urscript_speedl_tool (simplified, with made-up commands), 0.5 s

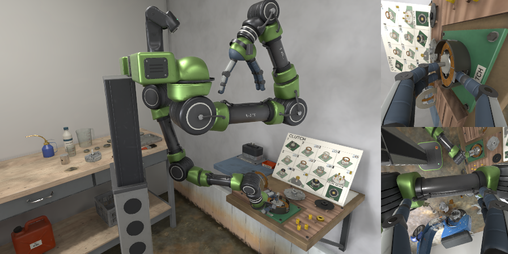R 164 89 777, 0 100 0, 94 0 35, 126, tips 0 -75 146, 12 74 147, -12 74 147. L 377 678 1012, 72 44 54, -35 90 -27, 28, tips 0 25 145, 12 -20 147, -12 -20 147. Base. Camera 1576, -1 27 96, 100 4 0

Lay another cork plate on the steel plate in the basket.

right: speedl(in_tool([0.000, 0.000, 0.000, 0.00, 0.00, 0.00]), a=5)
right: rq_move(0)
right: set_thumb([0.000, 0.000, 0.000])
right: set_index([0.000, 0.000, 0.000])
right: set_middle([0.000, 0.000, 0.000])
left: speedl(in_tool([0.001, 0.023, -0.020, -0.11, 0.00, 0.01]), a=5)
left: rq_move(199)
left: set_thumb([0.000, -0.005, 0.000])
left: set_index([0.000, 0.000, 0.000])
left: set_middle([0.000, 0.000, 0.000])
set_base([0.000, 0.000, 0.000])
